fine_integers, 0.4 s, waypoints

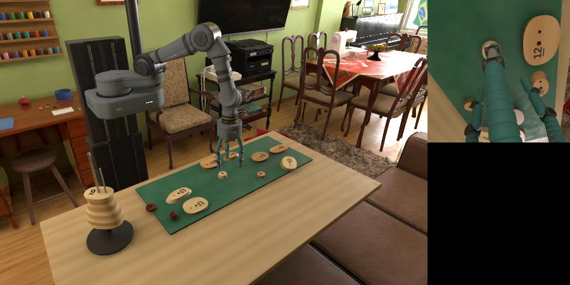R 445 317 860, 0 0 -100, -88 -47 0, 88. Base. Camera 1221 -320 1526, -71 51 -49, 59 81 -1
44499,31676,86009,26973,-16093,88,8839,0,0,0

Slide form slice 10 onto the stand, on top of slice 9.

44544,31659,85995,26979,-16094,77,8835,-88,10604,-15
